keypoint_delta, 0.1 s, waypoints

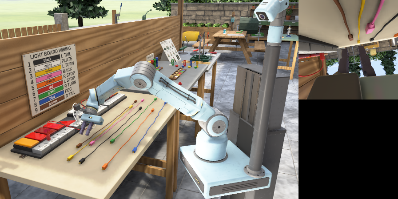R -316 567 1141, -26 69 -68, 93 0 -36, 22. Base. Camera 1460, 0 33 94, 100 0 0

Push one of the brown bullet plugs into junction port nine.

R495509489501501500501501500 B500500500
